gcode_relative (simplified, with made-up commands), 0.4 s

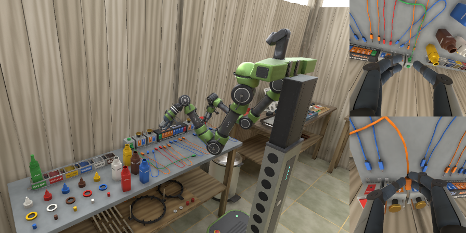R 623 -146 129, 16 22 -96, -23 96 18, 5, tips 0 -11 144, 12 10 146, -12 12 146. L 481 460 271, 43 12 -90, -20 98 3, 22, tips 0 20 145, 12 -19 147, -12 -19 147. Base. Camera -560 1295 902, 69 -62 -38, -65 -76 5

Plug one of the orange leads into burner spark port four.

T1 G91 G1 X27.7 Y-1.6 Z-54.7 A-2.4 B4.6 C-5.5 S0.0
T2 G91 G1 X0.3 Y0.3 Z-0.3 A0.0 B0.0 C0.0 S22.2
